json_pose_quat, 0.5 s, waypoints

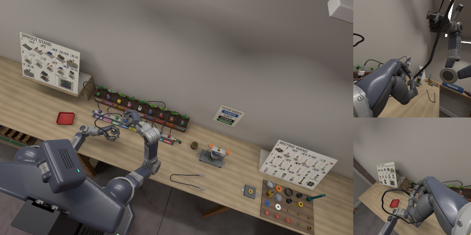R 435 -48 457, -14 84 -52, 98 18 2, 2, tips 18 34 106, 19 56 108, 6 45 62, -10 43 56, -22 42 51. L 429 -10 194, -27 -94 -19, -74 33 -59, 2, tips 18 -34 106, 18 -56 109, 7 -45 63, -10 -42 56, -22 -41 51. Base. Camera -72 -371 1471, 53 4 -85, 30 -94 15
{"right": {"position": [0.435, -0.048, 0.457], "rotation": [0.370, -0.553, -0.674, -0.321], "gripper": 0.002, "thumb": [0.018, 0.034, 0.106], "index": [0.019, 0.056, 0.108], "middle": [0.006, 0.045, 0.062], "ring": [-0.010, 0.043, 0.056], "little": [-0.022, 0.042, 0.051]}, "left": {"position": [0.429, -0.010, 0.194], "rotation": [0.360, 0.249, -0.732, 0.522], "gripper": 0.002, "thumb": [0.018, -0.034, 0.106], "index": [0.018, -0.056, 0.109], "middle": [0.007, -0.045, 0.063], "ring": [-0.010, -0.042, 0.056], "little": [-0.022, -0.041, 0.051]}, "base": [0.000, 0.000, 0.000]}

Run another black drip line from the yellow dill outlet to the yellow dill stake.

{"right": {"position": [0.436, -0.047, 0.456], "rotation": [0.369, -0.556, -0.671, -0.323], "gripper": 0.000, "thumb": [0.020, 0.048, 0.100], "index": [0.023, 0.039, 0.094], "middle": [0.006, 0.045, 0.063], "ring": [-0.011, 0.042, 0.056]}, "left": {"position": [0.429, -0.009, 0.193], "rotation": [0.361, 0.249, -0.732, 0.522], "gripper": 0.000, "thumb": [0.019, -0.050, 0.097], "index": [0.022, -0.039, 0.097], "ring": [-0.010, -0.043, 0.056], "little": [-0.021, -0.041, 0.052]}, "base": [0.000, 0.091, -0.002]}
